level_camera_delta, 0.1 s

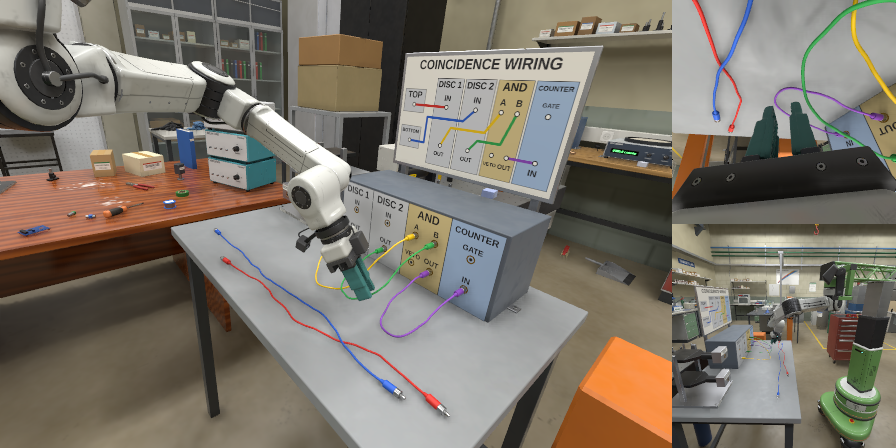R 77 376 566, 49 86 -15, 30 0 95, 19. Base. Camera 457, 2 39 92, 100 -5 0

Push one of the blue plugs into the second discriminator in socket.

R509504446500519500500 B500500500
